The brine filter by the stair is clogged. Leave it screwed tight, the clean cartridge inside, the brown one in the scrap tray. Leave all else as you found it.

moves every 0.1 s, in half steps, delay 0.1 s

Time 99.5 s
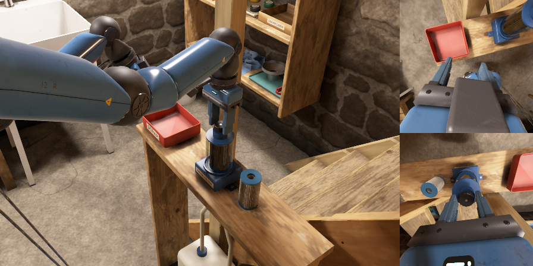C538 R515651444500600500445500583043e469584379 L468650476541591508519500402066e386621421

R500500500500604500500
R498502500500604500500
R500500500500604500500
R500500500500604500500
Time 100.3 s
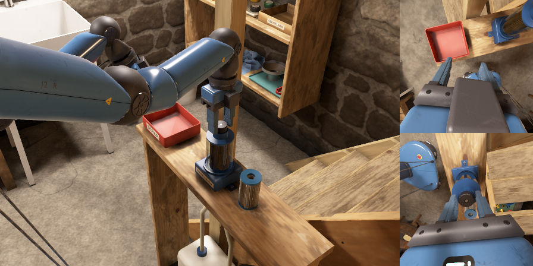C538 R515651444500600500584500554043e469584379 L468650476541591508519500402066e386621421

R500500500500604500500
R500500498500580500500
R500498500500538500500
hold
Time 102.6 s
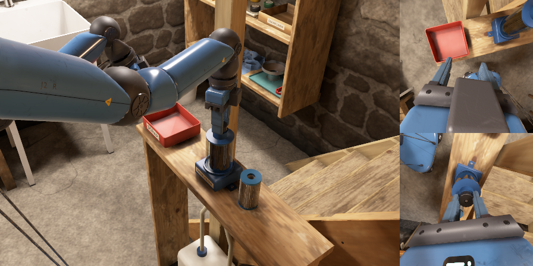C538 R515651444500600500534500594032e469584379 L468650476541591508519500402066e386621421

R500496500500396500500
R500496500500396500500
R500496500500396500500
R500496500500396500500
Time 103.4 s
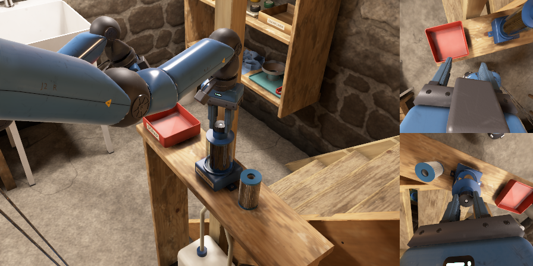C538 R515651444500600500405500532032e469584379 L468650476541591508519500402066e386621421

R500494500500396500500
R500494500500396500500
R500494500500396500500
R500494500500396500500
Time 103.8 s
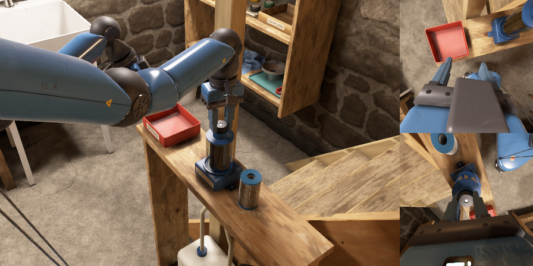C538 R515651444500600500411500455032e469584379 L468650476541591508519500402066e386621421

R500494500500396500500
R498494500500396500500
R498494500500398500500
R498492500500396500500
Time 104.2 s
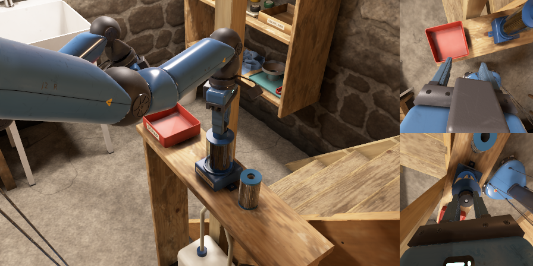C538 R515651444500600500469500405032e469584379 L468650476541591508519500402066e386621421

R498492500500396500500
R498492500500396500500
R498492500500404500500
R498492500500440500500
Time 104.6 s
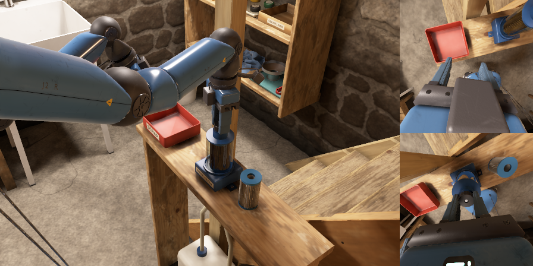C538 R515651444500600500546500411032e469584379 L468650476541591508519500402066e386621421

R498492500500478500500
hold
hold
R498492500500500500511
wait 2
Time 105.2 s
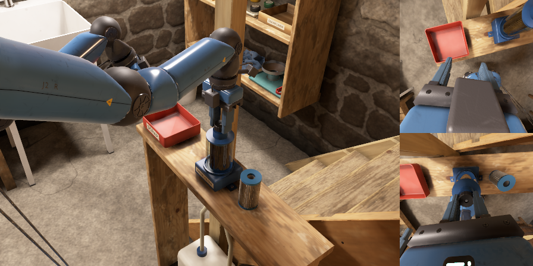C538 R515651444500600500568500427032e469584379 L468650476541591508519500402066e386621421

hold
hold
hold
R500504498500508500500
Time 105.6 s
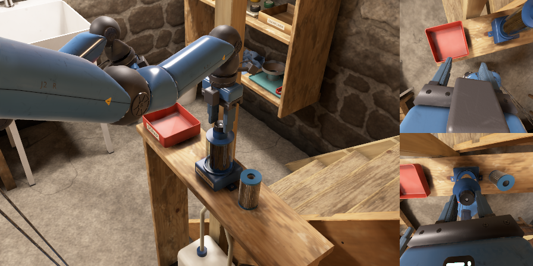C538 R515650444500600500568500427043e469584379 L467650476541591508519500402066e386621421

R500502498500544500500
R500500498500584500500
R500500500500600500500
R500500500500604500500
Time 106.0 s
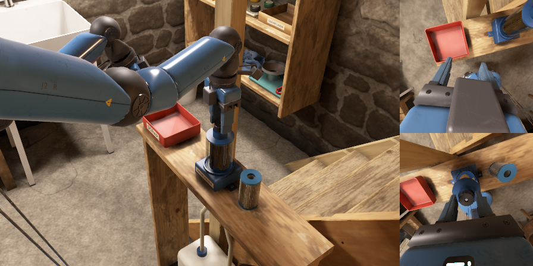C538 R515650444500600500540500408043e469584379 L468650476541591508519500402066e386621421

R498500500500604500500
R500500500500604500500
R500500500500604500500
R500500500500602500500
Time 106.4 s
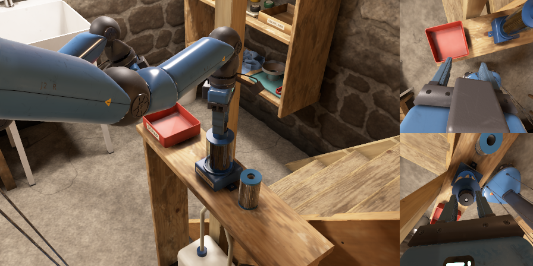C538 R515650444500600500463500407043e469584379 L467650476541591508519500402066e386621421

R500500498500604500500
R500498498500604500500
R498500500500604500500
R498500500500604500500
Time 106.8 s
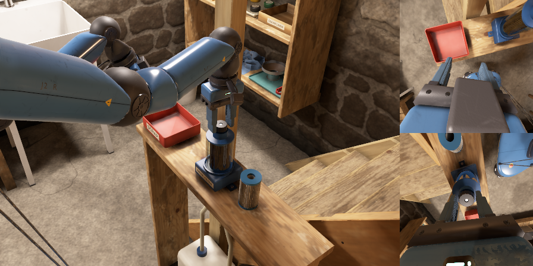C538 R516650444500600500408500461043e469584379 L468650476541591508519500402066e386621421

R500500500500604500500
R500500500500604500500
R500500500500604500500
R500500500500602500500
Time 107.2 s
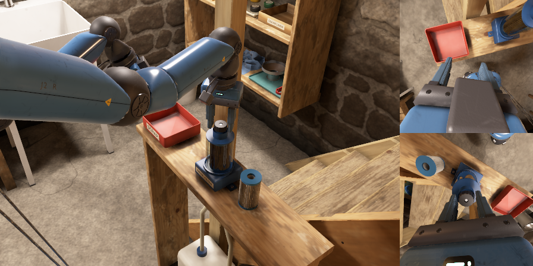C538 R515651444500600500408500538043e469584379 L468650476541591508519500402066e386621421

R500498500500604500500
R500498500500604500500
R500500500500604500500
R498500500500604500500
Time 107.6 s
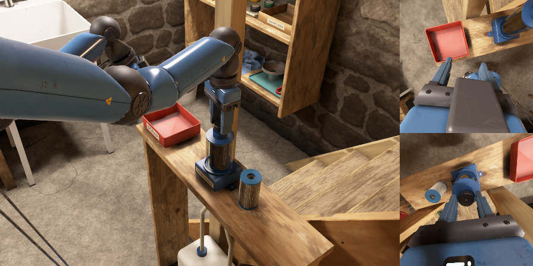C538 R515650444500600500462500593043e469584379 L468650476541591508519500402066e386621421

R498500500500604500500
R500502498500604500500
R500500500500604500500
R500500500500604498500
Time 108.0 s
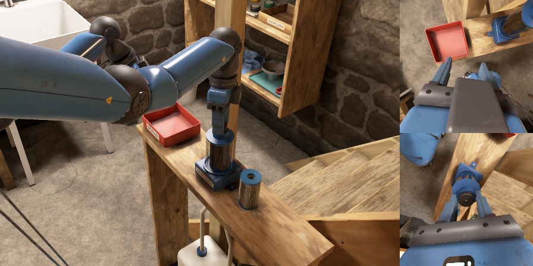C538 R515651444500600500540501592043e469583379 L468650476541591508519500402066e386621421

R500500500500604498500
R498500500502602500500
R500500500502602500500
R500500498500596500500
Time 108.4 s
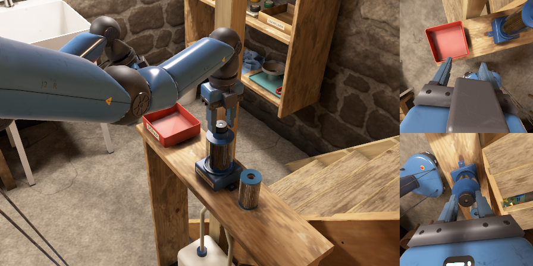C538 R515651444500600500593500537043e469584379 L468650476541591508519500402066e386621421

R500498500500560500500
R500498500500522500500
R500500500
hold
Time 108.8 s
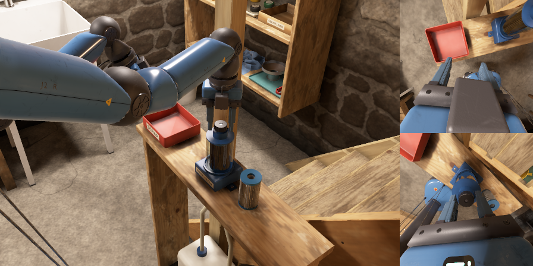C538 R515651444500600500600500491043e469584379 L468650476541591508519500402066e386621421

R500500500500498500460
R500498500500500500460
R500498500500500500460
hold
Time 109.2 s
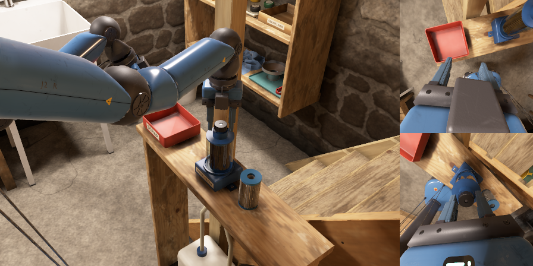C538 R515651444500600500600500491042e469584379 L468650476541591508519500402066e386621421

R500500500500500500490
R500500500500500500490
R500500500500492500490
R500500500500456500500
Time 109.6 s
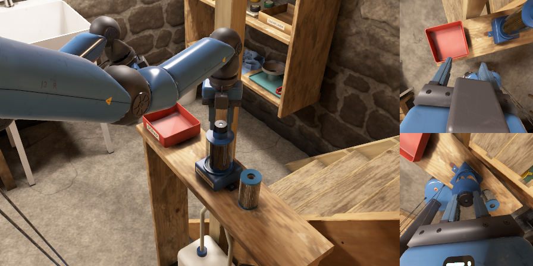C538 R515651444500600500600500491033e469584379 L467650476541591508519500402066e386621421

R500500500500418500500
R500498500500400500500
R500498500500396500500
R500498500500396500500
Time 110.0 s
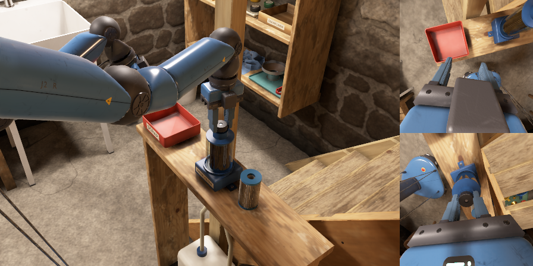C538 R515651444500600500586500551033e469584379 L467650476541591508519500402066e386621421

R500498500500396500500
R500498500500396500500
R500498500500396500500
R500498500500396500500
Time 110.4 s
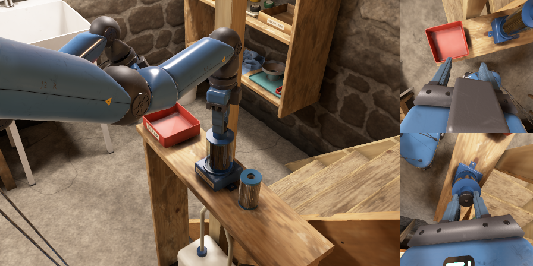C538 R515651444500600500525500597033e469584379 L468650476541591508519500402066e386621421

R500498500500396500500
R500496500500396500500
R502496500500396500500
R500496500500396500500
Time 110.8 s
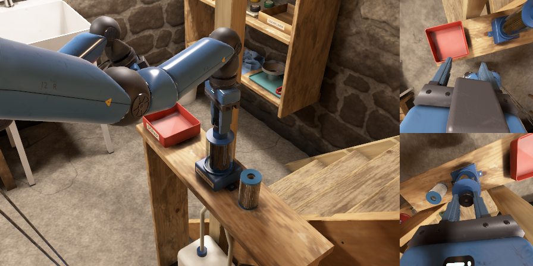C538 R515651444500600500448500585033e469584379 L468650476541591508519500402066e386621421

R500496500500396500500
R500496500500396500500
R500496500500396500500
R500496502500396500500
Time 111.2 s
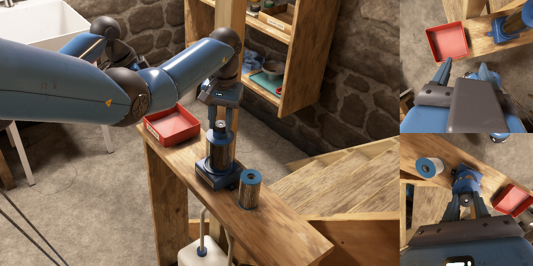C538 R515651444500600500403500523033e469584379 L468650476541591508519500402066e386621421

R500496502500396500500
R500494502500396500500
R500494500500396500500
R500494500500396500500
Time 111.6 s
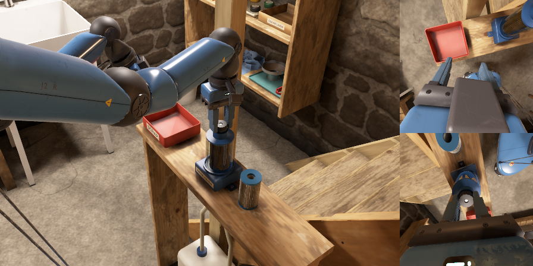C538 R515651444500600500415500447033e469584379 L468650476541591508519500402066e386621421

R500494500500396500500
R500494500500396500500
R500494500500396500500
R500494500500396500500
